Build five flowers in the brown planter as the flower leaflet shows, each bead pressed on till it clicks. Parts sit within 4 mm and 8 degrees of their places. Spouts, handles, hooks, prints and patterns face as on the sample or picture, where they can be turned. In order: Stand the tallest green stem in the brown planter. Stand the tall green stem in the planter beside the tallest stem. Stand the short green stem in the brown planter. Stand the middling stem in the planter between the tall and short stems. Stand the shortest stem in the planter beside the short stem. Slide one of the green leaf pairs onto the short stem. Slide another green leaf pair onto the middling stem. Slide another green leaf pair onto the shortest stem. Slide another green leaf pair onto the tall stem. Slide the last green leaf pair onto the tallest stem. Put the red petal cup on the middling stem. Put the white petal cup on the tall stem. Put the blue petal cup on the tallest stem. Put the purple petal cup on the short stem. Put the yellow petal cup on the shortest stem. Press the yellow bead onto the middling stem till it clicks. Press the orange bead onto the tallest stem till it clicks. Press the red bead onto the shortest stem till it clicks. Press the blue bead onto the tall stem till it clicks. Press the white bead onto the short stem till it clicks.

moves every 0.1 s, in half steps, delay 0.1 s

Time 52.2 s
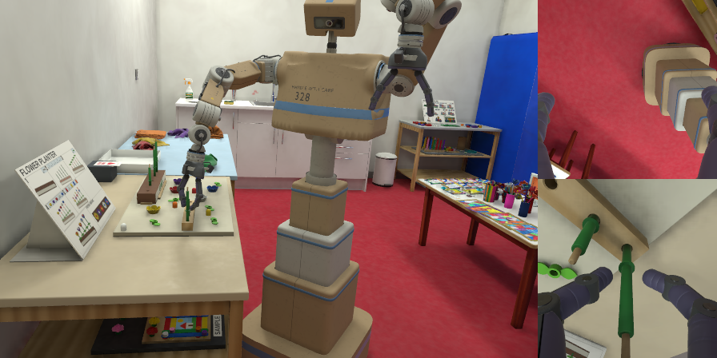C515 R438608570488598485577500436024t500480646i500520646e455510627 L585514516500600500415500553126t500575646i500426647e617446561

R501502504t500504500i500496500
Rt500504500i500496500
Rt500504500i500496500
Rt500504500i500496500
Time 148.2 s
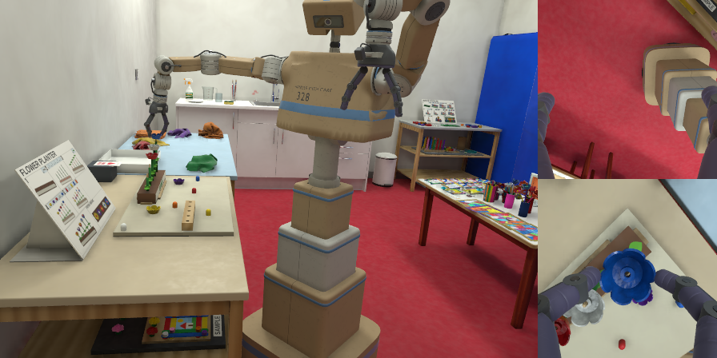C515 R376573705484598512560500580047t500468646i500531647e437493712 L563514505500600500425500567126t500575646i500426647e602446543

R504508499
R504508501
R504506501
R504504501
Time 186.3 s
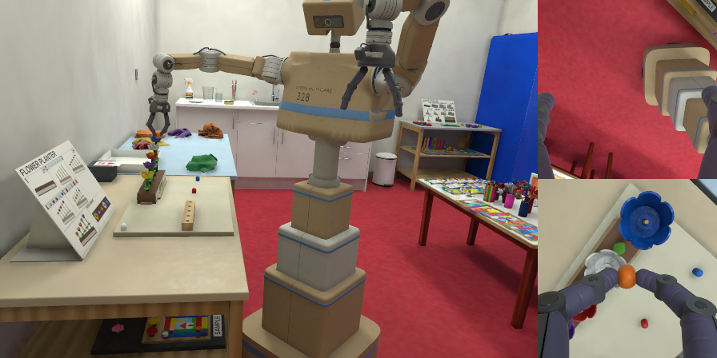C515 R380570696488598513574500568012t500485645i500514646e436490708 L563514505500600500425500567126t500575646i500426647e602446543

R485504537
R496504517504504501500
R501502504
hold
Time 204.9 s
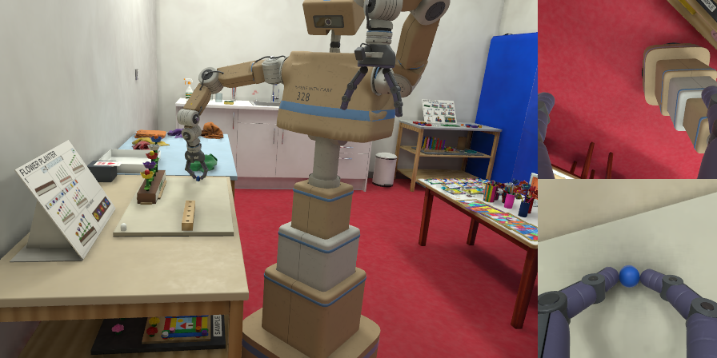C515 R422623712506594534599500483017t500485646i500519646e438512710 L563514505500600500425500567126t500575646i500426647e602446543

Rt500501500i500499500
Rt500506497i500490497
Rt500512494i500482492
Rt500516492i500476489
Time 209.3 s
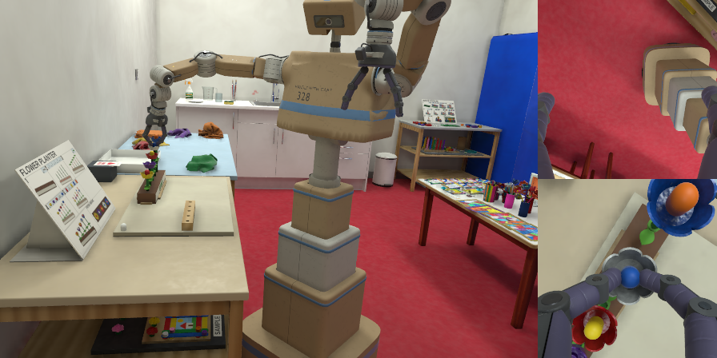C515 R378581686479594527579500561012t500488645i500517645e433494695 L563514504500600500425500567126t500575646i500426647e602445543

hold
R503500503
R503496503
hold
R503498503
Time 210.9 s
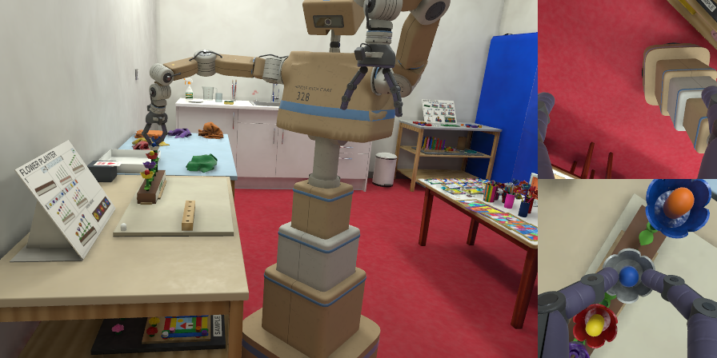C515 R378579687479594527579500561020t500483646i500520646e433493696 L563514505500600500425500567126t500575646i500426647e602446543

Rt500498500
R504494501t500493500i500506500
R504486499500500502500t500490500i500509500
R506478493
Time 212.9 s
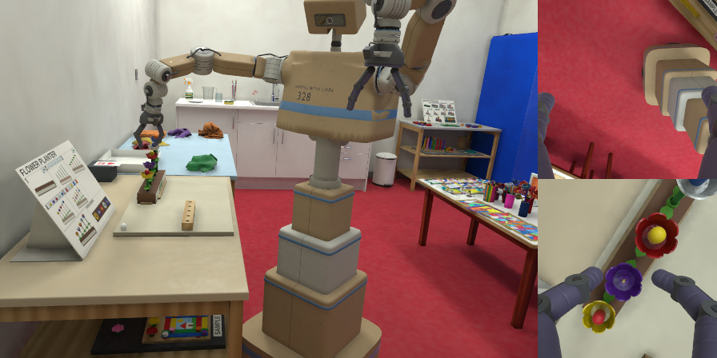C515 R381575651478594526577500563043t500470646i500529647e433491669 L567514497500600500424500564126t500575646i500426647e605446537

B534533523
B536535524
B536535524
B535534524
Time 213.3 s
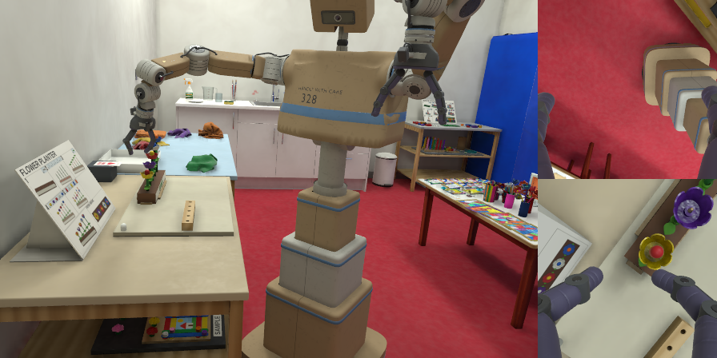C515 R383575617476594525573500569043t500470646i500529647e433491640 L579514476500600500419500559126t500575646i500426647e613445520

B531531522
B527526518
B520519513
B513512509
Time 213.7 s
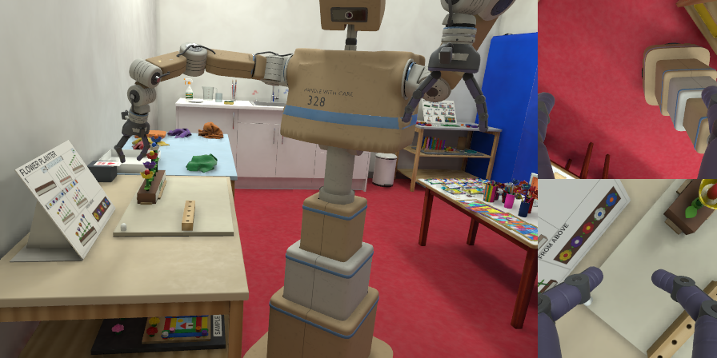C515 R386575587475594524568500573043t500470646i500529647e434491613 L591514458500600501416500554126t500575646i500426647e623445505

B506506504
hold
hold
hold
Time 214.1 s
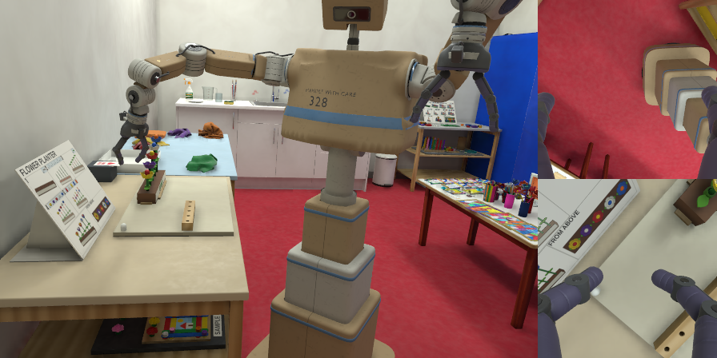C515 R387575583474594523568500574043t500470646i500529647e435491606 L593514456500600500415500553126t500575646i500426647e626445501

hold
hold
hold
hold
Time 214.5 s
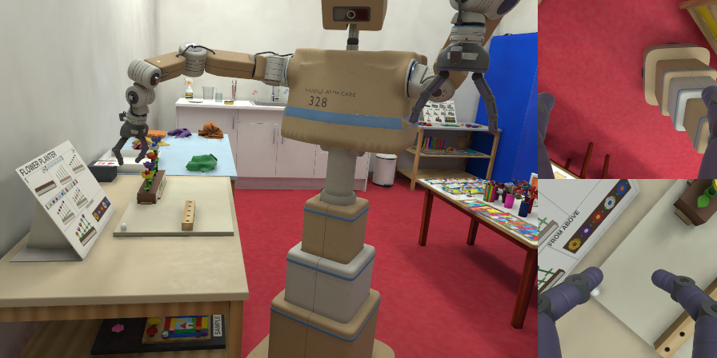C515 R387575583474594523568500574043t500470646i500529647e435491606 L592514456500600500415500553126t500575646i500426647e625445501

hold
R505506497500492500500
R505518489500484500500
R505538481500470500500
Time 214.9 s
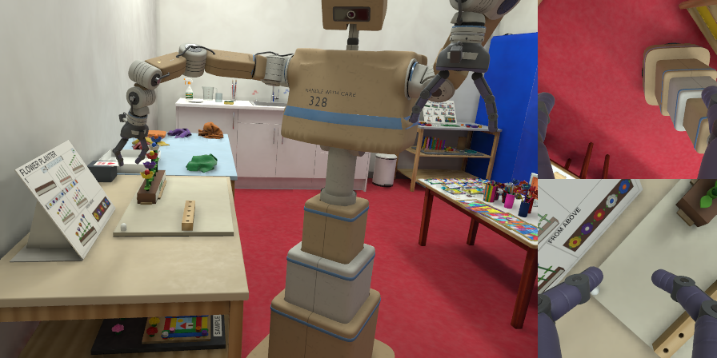C515 R387577582474594522564500577043t500470646i500529647e435491606 L592514456500600500415500553126t500575646i500426647e625445501

R505556470500454500500
R507568465500444500500
R506574460498440501500e500544502
R506576460498438501500
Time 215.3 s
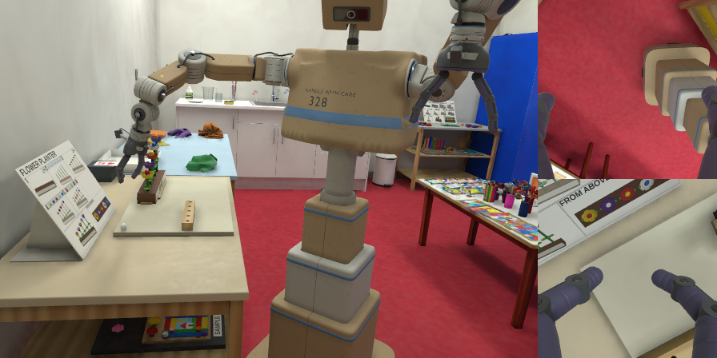C515 R387590575468594512534499594043t500470646i500530647e435496606 L592514456500600500415500553126t500575646i500426647e625445501

R504574460498438500500
R504574460498440500500e510554486
R504574460498440501500e513560483
R504566468498450501500
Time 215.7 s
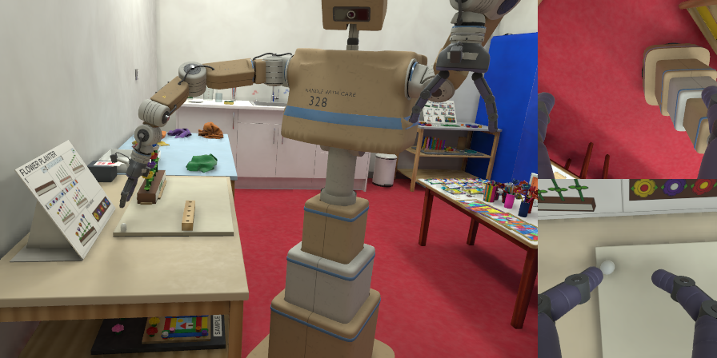C515 R388607565466594497489499599043t500470646i500530647e436507605 L592514456500600500415500553126t500575646i500426647e625445501

R504552476498464501500
R503534486498478500500
R503514497500490500500
R504504501
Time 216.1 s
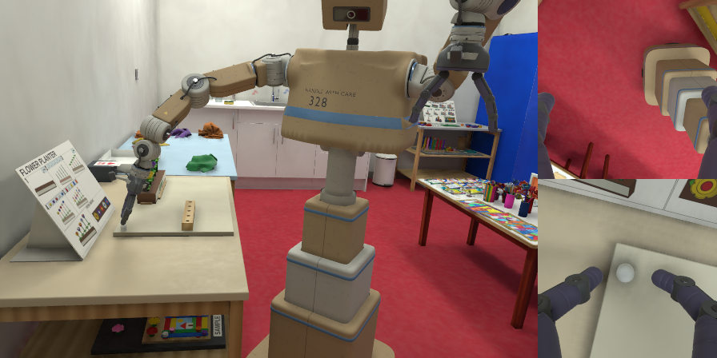C515 R388618560468594489466500594043t500470646i500530647e439516601 L592514456500600500415500553126t500575646i500426647e625445501

hold
hold
hold
R502500500498500501500t500504500i500495500
R502506500
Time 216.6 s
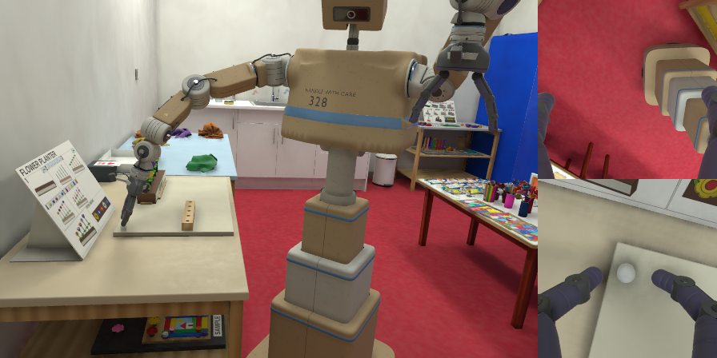C515 R388619560468594488465500594041t500471646i500529647e440517601 L592514456500600500415500553126t500575646i500426647e625445501

R503512503t500504500i500495500
R503516503t500504500i500495500
R504512501t500504500i500495500
R503506503t500504500i500495500
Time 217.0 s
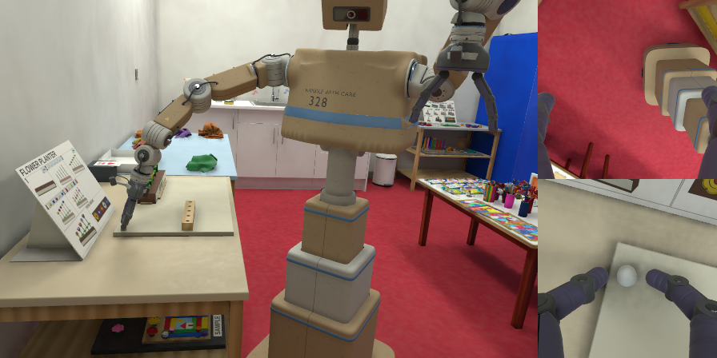C515 R388623560468594488465500594029t500476646i500522647e442521599 L592514456500600500415500553126t500575646i500426647e625445501

R501500502t500504500i500495500
Rt500504500i500495500
Rt500504500i500495500
Rt500504500i500495500
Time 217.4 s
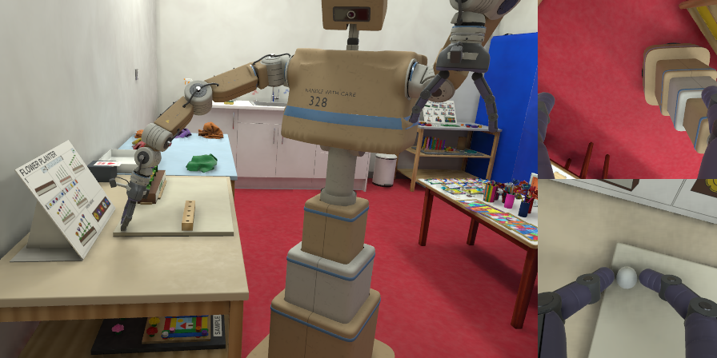C515 R388623560468594488465500594019t500481646i500517647e442521599 L592514456500600500415500553126t500575646i500426647e625445501

Rt500504500i500495500
Rt500499500i500499500
Rt500505498i500491496
Rt500511495i500482491
Rt500516493i500477489
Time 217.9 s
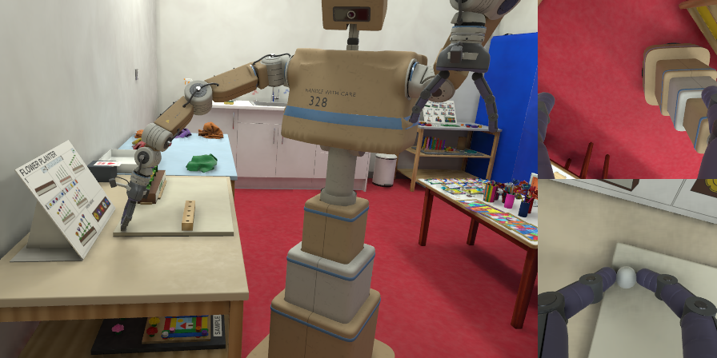C515 R388623560467594488465500594015t500483646i500514646e442521599 L592514456500600500415500553126t500575646i500426647e625445501

hold
Rt500515494
hold
hold
R504490507500504500500
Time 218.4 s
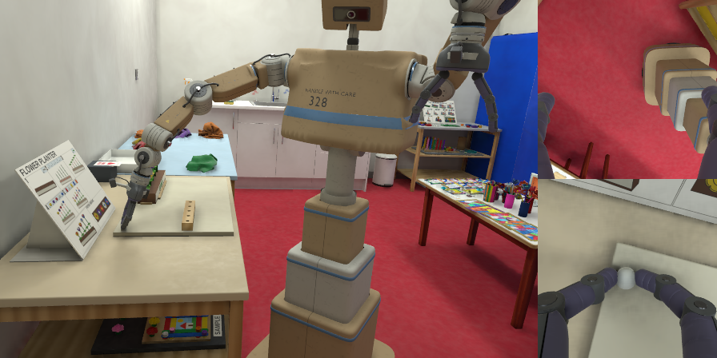C515 R388623560468594488465500594012t500484645i500513646e442521599 L592514456500600500415500553126t500575646i500426647e625445501

R504480517500510500500
R502464540500522500500
R501452564500534500500
R499446586500548500500
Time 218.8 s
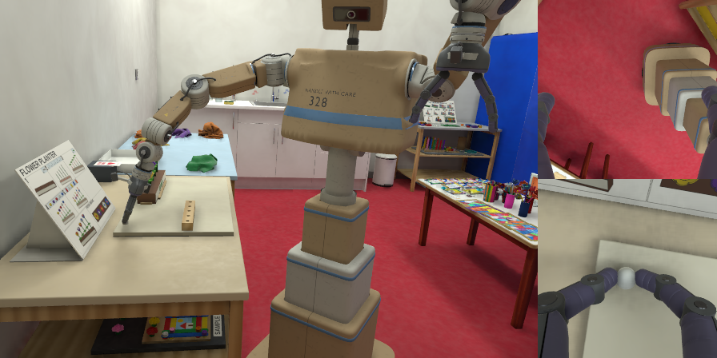C515 R387617568466594493481501598012t500484645i500513646e437514607 L592514456500600500415500553126t500575646i500426647e625445501

R497442602500558498500
R498442607500560498500
R498442609502562499500
R497440611502564499500
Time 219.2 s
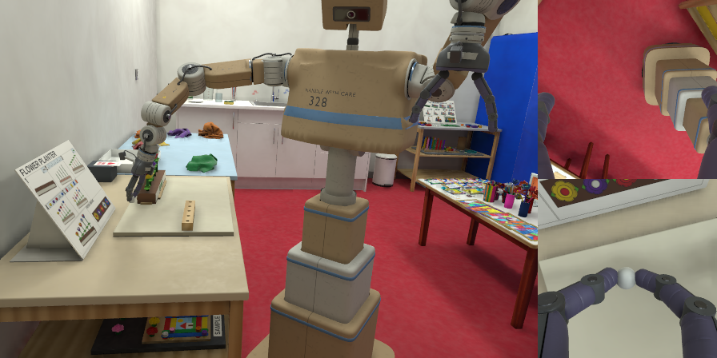C515 R386605591466594508525501597012t500484645i500513646e432506623 L592514456500600500415500553126t500575646i500426647e625445501

R497440613500564500500
R499440611500564500500
R499442613502564499500
R496446614502564499500
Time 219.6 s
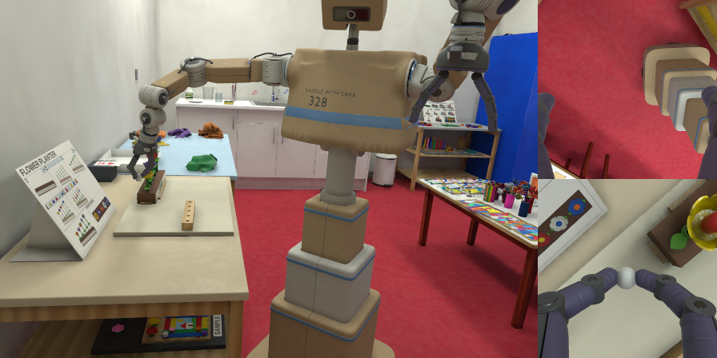C515 R385592616474594522567501574012t500484645i500513646e432500637 L592514456500600500415500553126t500575646i500426647e625445501

R497452613500564498500
R496464614500566498500
R497480613502564499500
R499494595502554500500
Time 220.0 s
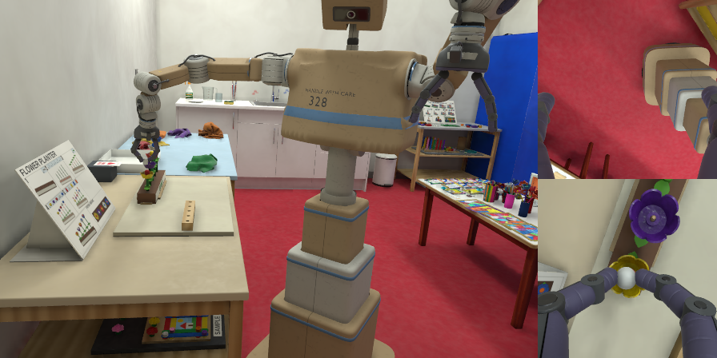C515 R384586638487594530592500539012t500484645i500513646e434499643 L592514456500600500415500553126t500575646i500426647e625445501

R499504570502540500500
R502508544502526500500
R502506517502510500500
R502502507
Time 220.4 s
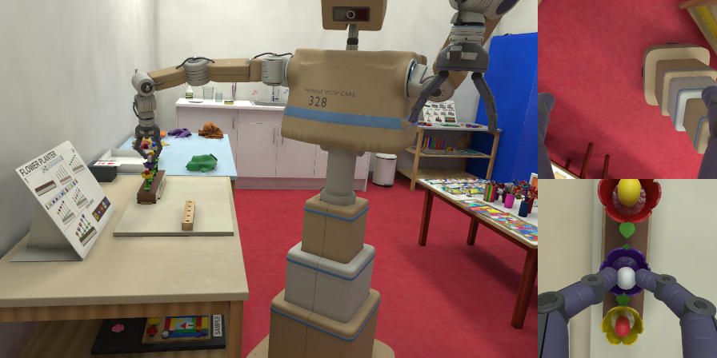C515 R384587651496594534599500514012t500484645i500513646e433501642 L592514456500600500415500553126t500575646i500426647e625445501

hold
hold
hold
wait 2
R505496497
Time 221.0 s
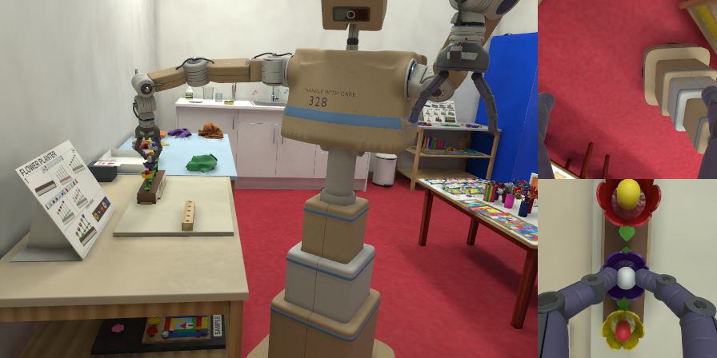C515 R384588651496594534599500514012t500484645i500513646e433501642 L592514456500600500415500553126t500575646i500426647e625445501

hold
hold
hold
R502498500
R501500502500500502500
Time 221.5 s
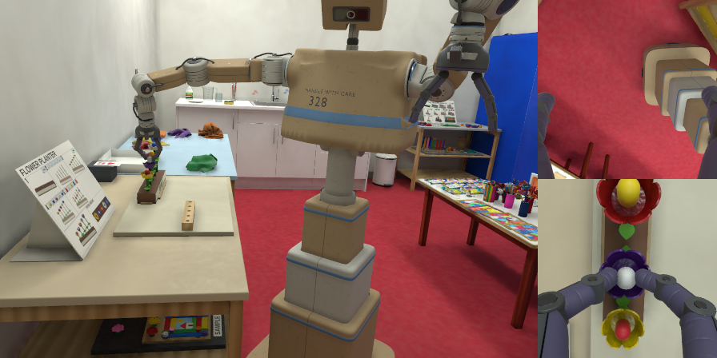C515 R384588651496594534599500514012t500484645i500513646e433501642 L592514456500600500415500553126t500575646i500426647e625445501

R503504503
R504506501
R504510501
R504510501
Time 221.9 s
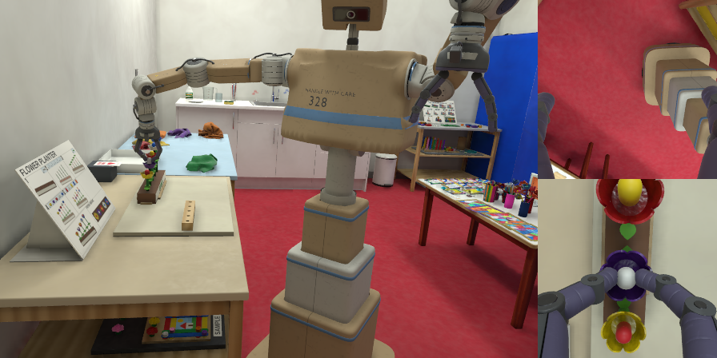C515 R384590651495594534599500514012t500484645i500513646e433502642 L592514456500600500415500553126t500575646i500426647e625445501

R504510501
R503510503
R503508503
R504510501
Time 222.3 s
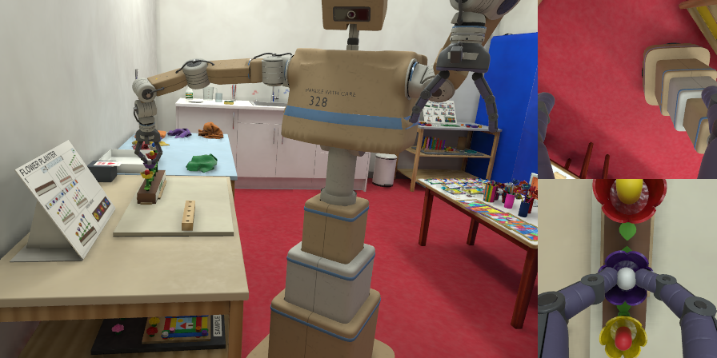C515 R384592652495594534599501514012t500484645i500513646e433503641 L593514456500600500415500553126t500575646i500426647e625445501

hold
R501506502
R501498502
R502494500
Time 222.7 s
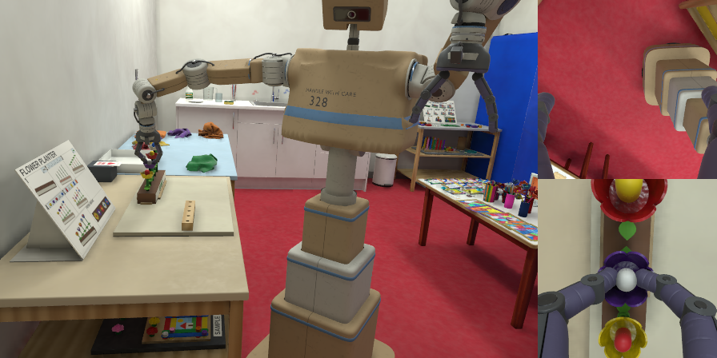C515 R384592651495594534599501514013t500484645i500513646e433503641 L592514456500600500415500553126t500575646i500426647e625445501

hold
hold
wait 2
Rt500508497i500489496
Rt500501500i500499500
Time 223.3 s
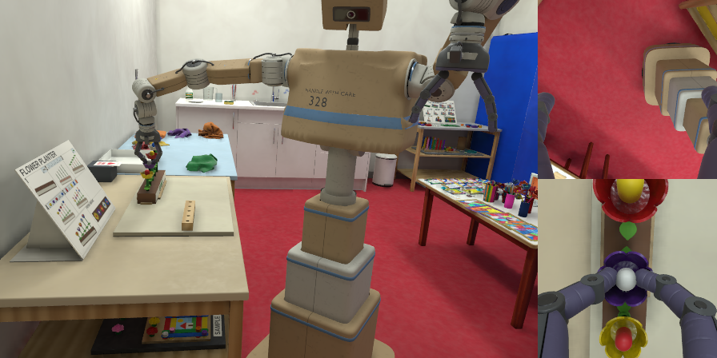C515 R384592651495594534599500514013t500484645i500513646e433503641 L592514456500600500415500553126t500575646i500426647e625445501

Rt500498500i500502500
R504496501t500497500i500503500
R504490501
R504484501
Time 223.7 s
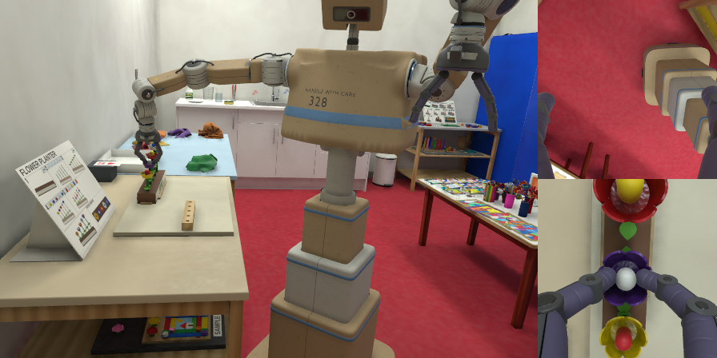C515 R384592652495594534599500514016t500482645i500515646e433503641 L592514456500600500415500553126t500575646i500426647e625445501

R504486499t500499500i500503500
Ri500503500
hold
Rt500499501i500502501
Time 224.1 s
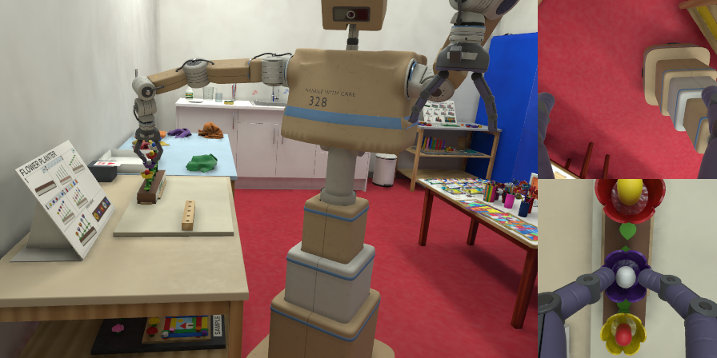C515 R384590651495594534599500514021t500480645i500518646e433502642 L592514456500600500415500553126t500575646i500426647e625445501

Rt500493501i500507501
R504490499t500481500i500519500
R510482494498502500500t500483500i500518500
R524476479496502499500
